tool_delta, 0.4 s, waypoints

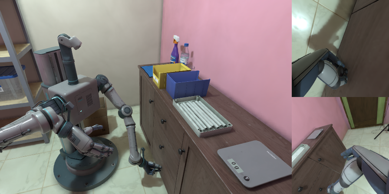R -157 484 493, 64 48 59, 50 32 -80, 93, tips 15 -10 122, 21 103 119, 4 105 123, -13 105 119, -28 101 98. L 111 1098 814, 98 14 -15, 10 -97 -23, 23, tips 15 -23 122, 24 -61 123, 6 -61 123, -9 -31 78, -19 -32 70. Camera 1269, 0 51 86, 100 -1 0

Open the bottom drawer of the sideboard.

R500500500 L502503503499500501481t504461483i496521492m499519490r501502493l503501493
